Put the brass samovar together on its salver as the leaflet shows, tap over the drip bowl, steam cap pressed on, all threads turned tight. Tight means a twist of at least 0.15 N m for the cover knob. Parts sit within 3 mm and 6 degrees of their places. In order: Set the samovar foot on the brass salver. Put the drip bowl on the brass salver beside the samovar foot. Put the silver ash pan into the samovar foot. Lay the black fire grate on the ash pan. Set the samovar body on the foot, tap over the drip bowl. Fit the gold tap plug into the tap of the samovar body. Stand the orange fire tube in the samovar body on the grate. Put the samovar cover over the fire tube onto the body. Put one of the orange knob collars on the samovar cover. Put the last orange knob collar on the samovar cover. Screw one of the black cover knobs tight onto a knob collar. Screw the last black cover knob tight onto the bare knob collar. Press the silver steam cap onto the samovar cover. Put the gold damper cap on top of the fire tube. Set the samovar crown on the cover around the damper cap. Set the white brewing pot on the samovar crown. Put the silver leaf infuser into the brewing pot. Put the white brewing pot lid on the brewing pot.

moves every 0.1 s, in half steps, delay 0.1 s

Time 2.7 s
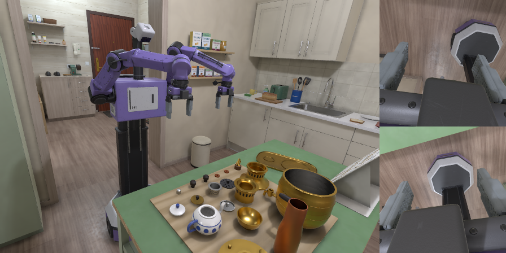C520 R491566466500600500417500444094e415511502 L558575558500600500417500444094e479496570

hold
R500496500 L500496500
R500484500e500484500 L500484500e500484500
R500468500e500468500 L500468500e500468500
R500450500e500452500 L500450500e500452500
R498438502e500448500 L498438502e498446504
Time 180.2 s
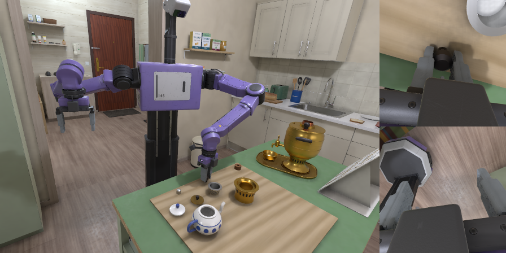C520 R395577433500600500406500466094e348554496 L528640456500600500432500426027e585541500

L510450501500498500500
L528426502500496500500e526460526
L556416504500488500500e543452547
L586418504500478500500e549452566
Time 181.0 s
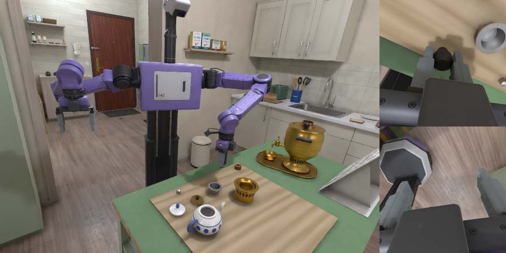C520 R395577433500600500406500466094e349554496 L551617457500600500451500413027e598528518

L621434521502458500500e533480595
L621434525502458500500e527486594
L620434527502458500500
L620434529502456498500
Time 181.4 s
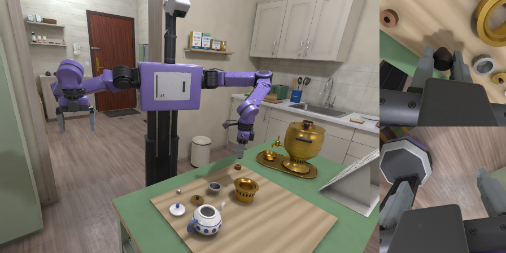C520 R395577433500600500406500466094e348554496 L571605461499600500473499404027e604525534

L620434533502456498500
L620434535502456498500
L618434539500458500500
L617434541500458500500
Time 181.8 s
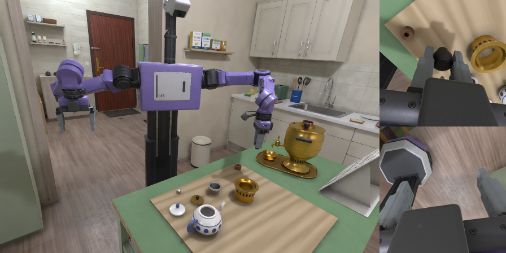C520 R395577433500600500406500466094e348554496 L591594466500600500498500400027e605525548

L617434545502458500500
L617434547502458498500
L615434548502458498500
L613434552502458498500
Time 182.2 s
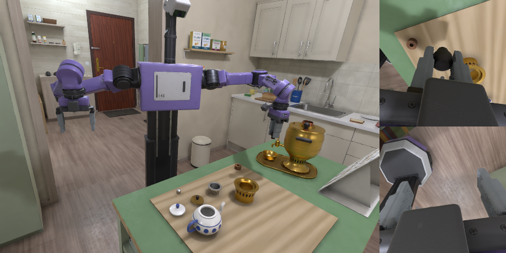C520 R395577433500600500406500466094e348554496 L611582474500600499523500403027e605526557

L610434554502456500500
L610434558502456500500
L608434560502456500500
L608434564502458498500
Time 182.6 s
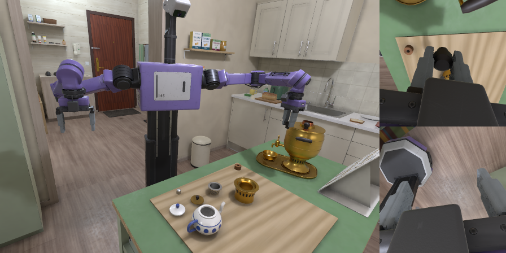C520 R395577433500600500406500466094e348554496 L629571483499600500546500411027e604527562

L605436568502458498500
L605442572500458498500
L607456576500456498500
L608474582502456498500
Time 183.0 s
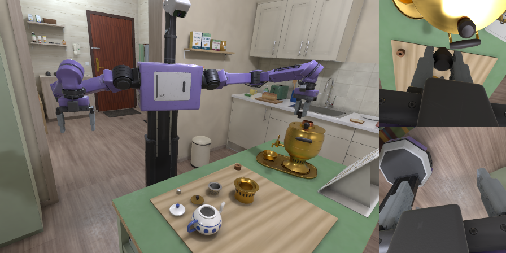C520 R395577433500600500406500466094e348554496 L647561494499600499567500425027e604526563

L610490586502458498500
L608500590502458498500
L598512587502464498500
L579530576502472498500
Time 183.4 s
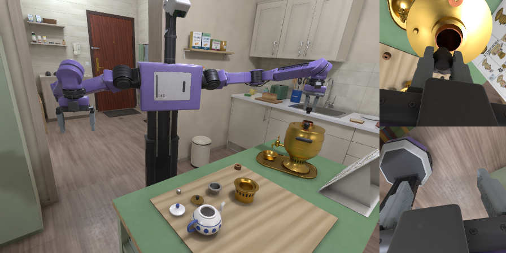C520 R395577433500600500406500466094e348554496 L665560509499600500583500444027e604525562

L556544556502482498500
L534550535
L519544517
L508532507
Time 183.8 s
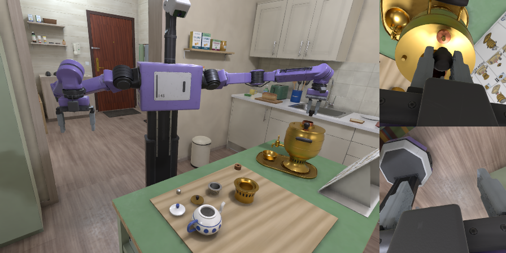C520 R395577433500600500406500466094e348554496 L673568516500600501587501450027e604526562

L504520502
hold
hold
hold
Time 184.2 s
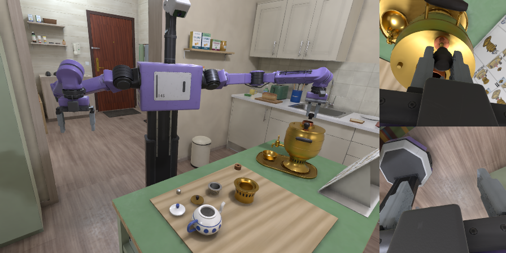C520 R395577433500600500406500466094e348554496 L673571516500600500587500450027e604527562

hold
L498508500498500500500
L496518500
L496524502
L498526502
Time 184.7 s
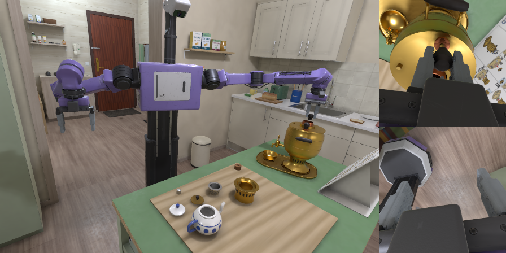C520 R395577433500600500406500466094e348554496 L673573516500600500587500450027e604528564

L500520500
L500514500
hold
L500502500
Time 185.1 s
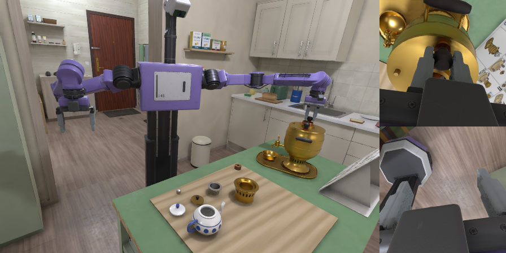C520 R395577433500600500406500466094e348554496 L673576516500600500587500450027e604529564

hold
hold
L500502500500544500500
L500502500500590500500
L500502500500624500500
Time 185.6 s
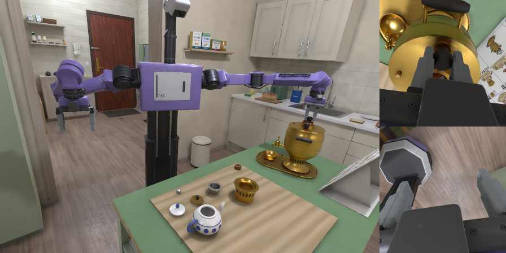C520 R395577433500600500406500466094e348554496 L673576516500600500575500433027e604529564

L500502500500634500500
L500502500500634500500
L500502500500636498500
L500502500500636498500
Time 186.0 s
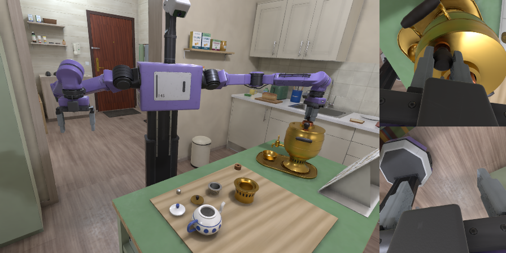C520 R395577433500600500406500466094e348554496 L673576516500600500505500400027e604528564

L500502500500636498500
L500502500500636500500
L500502500500636500500
L500502500500634500500
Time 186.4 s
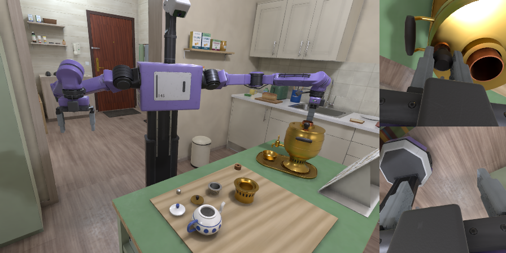C520 R395577433500600500406500466094e348554496 L673576516500600500431500427027e604529564

L500502500500634500500
L500502500500634500500
L500502500500636500500
L500502500500636500500
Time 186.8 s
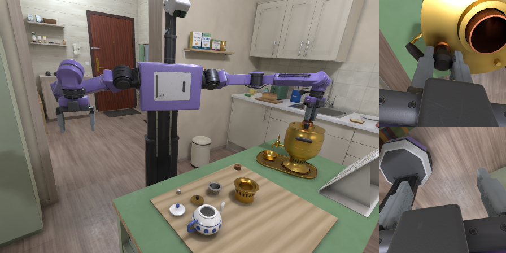C520 R395577433500600500406500466094e348554496 L673576516500600500400500498027e604528564

L500502500500636498500
L500502500500636498500
L500502500500636500500
L500502500500636500500
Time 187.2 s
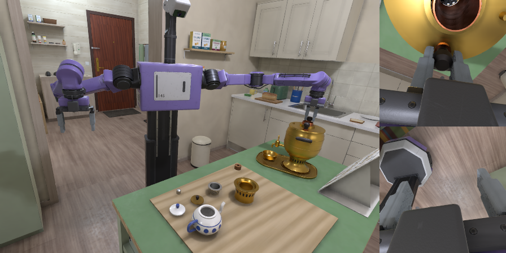C520 R395577433500600500406500466094e348554496 L673576516500600500430500571027e604528564

L500502500500636500500
L500502500500636498500
L500502500498636500500
L500502500498634500500
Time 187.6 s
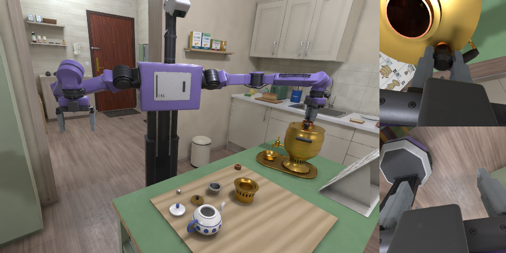C520 R395577433500600500406500466094e348554496 L673576516500600500502500600027e604529564

L500502500500634500500
L500502498500636500500
L500502498498628500500
L500502498498592500500
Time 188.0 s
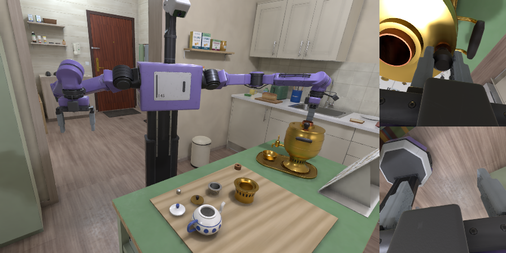C520 R395577433500600500406500466094e348554496 L673576516500600500573500568027e604528564

hold
hold
hold
L500502500
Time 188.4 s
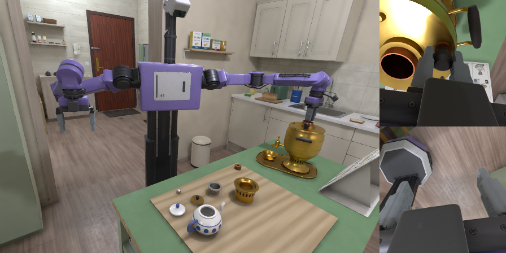C520 R395577433500600500406500466094e348554496 L673576516500600500586500552027e604528564

L500502500500500500511
hold
hold
L500500500
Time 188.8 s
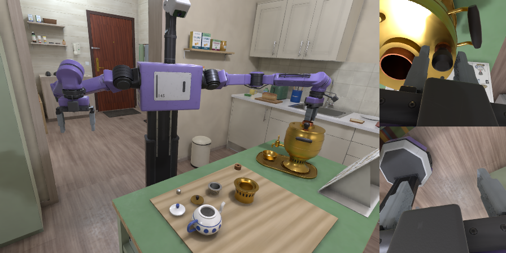C520 R395577433500600500406500466094e348554496 L673576516500600500586500551038e604529564

L500500500500492500500
L500500500500456500500
L500500500500412500500
L500500500500380500500
L500500500500368500500
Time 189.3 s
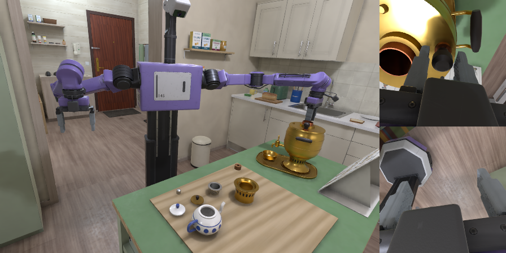C520 R395577433500600500406500466094e348554496 L673576516500600500566500575038e604528564

L500498500500366500500
L500498500500366500500
L500500502500366500500
L500500502500366500500
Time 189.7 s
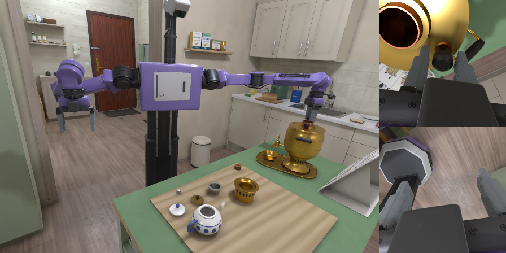C520 R395577433500600500406500466094e348554496 L673576516500600500493500600038e604528564

L500500502500366500500
L500500500500366500500
L498500500500366502500
L498500500500366502500
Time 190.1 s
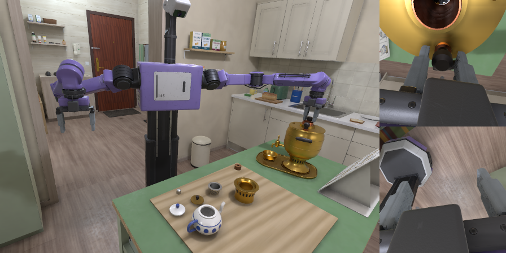C520 R395577433500600500406500466094e348554496 L673576517500600500424500565038e604528564

L498500500500366502500
L500500500500366500500
L500500500500366500500
L500498500500366500500
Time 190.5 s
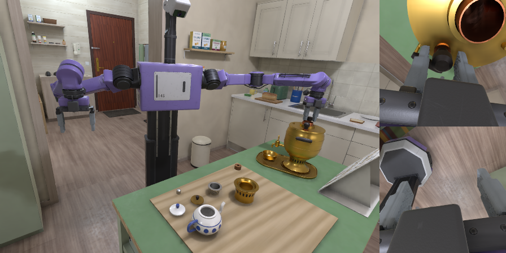C520 R395577433500600500406500466094e348554496 L673576516500600500400500491038e604528564

L498500500500366500500
L498500500500366500500
L500500500500366502500
L500500500500366502500
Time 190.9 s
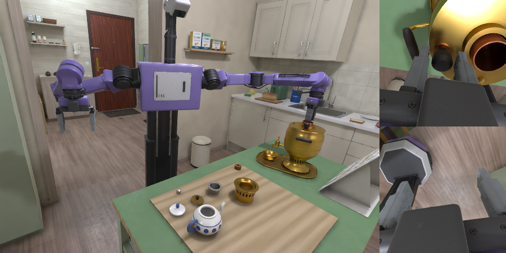C520 R395577433500600500406500466094e348554496 L673576516500600500437500423038e604528564

L500500500500366502500
L500500500500366500500
L500498498500366500500
L500500500500366500500e502506502
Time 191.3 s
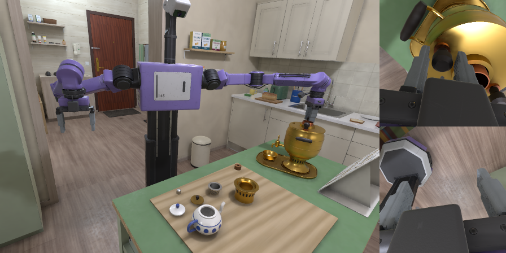C520 R395577433500600500406500466094e348554496 L673576516500600500511500401038e604528564

L500500500500366500500
L500500500500366500500
L500498500500366500500
L500498500500372500500
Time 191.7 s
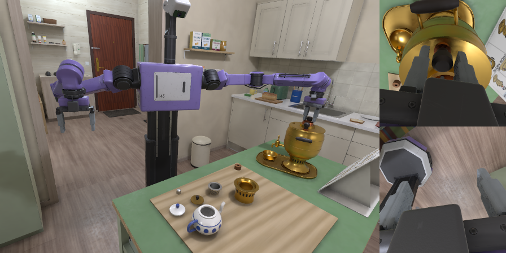C520 R395577433500600500406500466094e348554496 L673576516500600500579500438038e604528564

L500500500500410500500
L500500500500452500500
hold
L500500500500498500462
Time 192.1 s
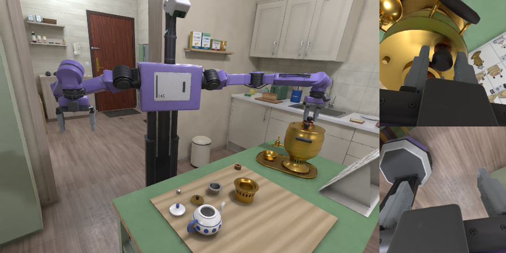C520 R395577433500600500406500466094e348554496 L673576516500600500599500483038e604528564

hold
hold
hold
L500500500500506500500
L500500500500544500500
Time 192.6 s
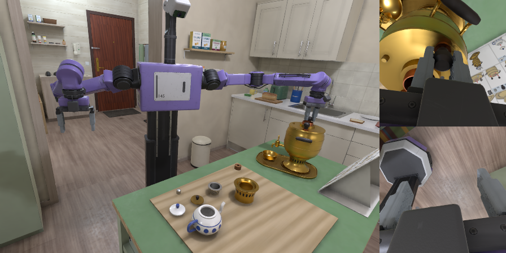C520 R395577433500600500406500466094e348554496 L673576516500600500599500483026e604528564

L500500500500586500500
L500500500500620500500
L500500500500630500500
L500500500500634500500
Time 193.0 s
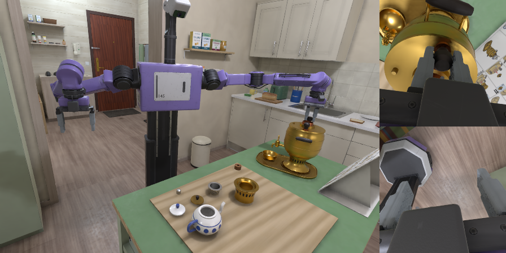C520 R395577433500600500406500466094e348554496 L673576516500600500579500438026e604528564

L500500500498634500500
L500500500498634500500
L500500500498634498500
L500500500500634498500
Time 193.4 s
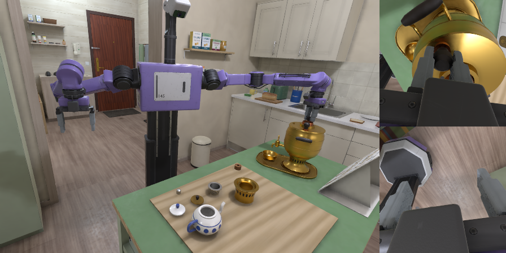C520 R395577433500600500406500466094e348554496 L673576516499600500512500401026e604528564

L500500500500634498500
L500500500500634500500
L500500500500634500500
L500502500500636500500
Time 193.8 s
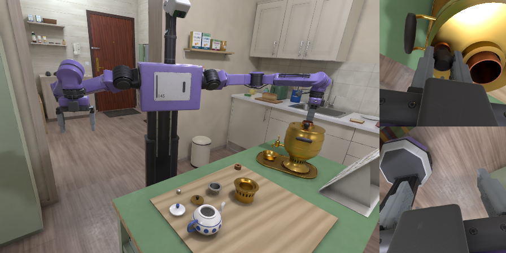C520 R395577433500600500406500466094e348554496 L673576516500600500437500422026e604528564

L500502500500636500500
L500502500500634500500
L500502500500634500500
L500502500500634500500
